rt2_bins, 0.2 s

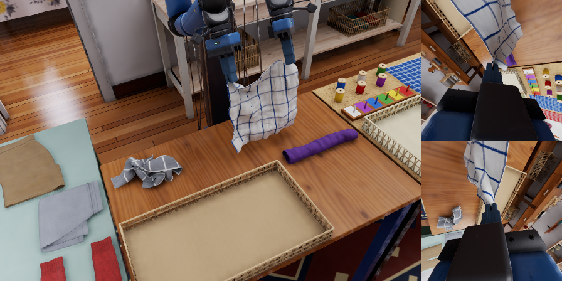R 450 -200 315, 49 -1 -87, 77 48 43, 2. L 451 1 315, 49 0 -87, -66 65 -38, 2. Base. Camera 1200 -554 872, -67 24 -70, 40 91 -7

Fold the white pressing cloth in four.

0 104 111 126 127 137 129 255 104 114 126 127 134 129 255 128 128 128
